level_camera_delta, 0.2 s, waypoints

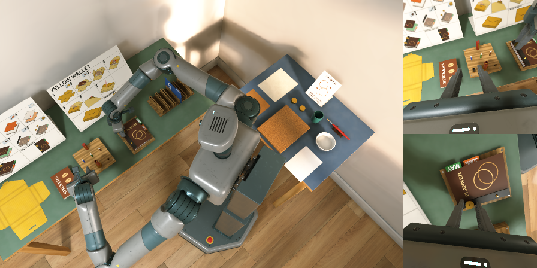R -378 1578 675, 0 100 0, 23 0 -97, 34. L -512 1442 406, -34 77 54, 85 0 53, 44. Base. Camera 1628, 3 92 39, 100 -3 0

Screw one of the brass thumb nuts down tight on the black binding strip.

R500500500500499500500 L500500500 B500500500
